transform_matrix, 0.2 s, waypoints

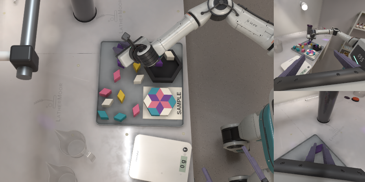R 648 -426 949, 38 -52 -77, -81 -59 0, 26. L 345 96 1184, 23 -91 -36, -88 -35 33, 128. Camera 635 259 2414, -3 -32 -95, -100 8 0
right matrix: 0.452 -0.807 0.381 0.648 -0.620 -0.591 -0.516 -0.426 0.641 -0.003 -0.767 0.949; gripper: 0.026
left matrix: 0.424 -0.876 0.231 0.345 -0.236 -0.353 -0.905 0.096 0.874 0.329 -0.357 1.184; gripper: 0.128

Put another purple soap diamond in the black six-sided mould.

right matrix: 0.452 -0.807 0.381 0.648 -0.621 -0.591 -0.516 -0.426 0.641 -0.003 -0.768 0.957; gripper: 0.020
left matrix: 0.424 -0.876 0.231 0.345 -0.236 -0.353 -0.905 0.096 0.874 0.329 -0.357 1.185
